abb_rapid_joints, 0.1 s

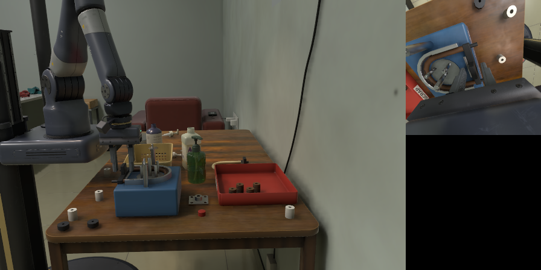R joints 42 37 118 1 25 48, 289 -206 116, 0 0 -100, -100 0 0, 36. Torso joints 537. Base. Camera 505 -1097 414, 2 97 -23, 100 -2 -2
MoveAbsJ [42.1,36.6,118.4,0.5,25.1,47.6], vmax, fine, tool0;
g_MoveTo 35.9;
Set_torso [537.0];
Set_base [0.0,0.0,0.0];

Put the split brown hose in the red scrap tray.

MoveAbsJ [42.1,36.7,118.5,0.5,25.0,47.6], vmax, fine, tool0;
g_MoveTo 0.0;
Set_base [0.1,0.0,0.0];
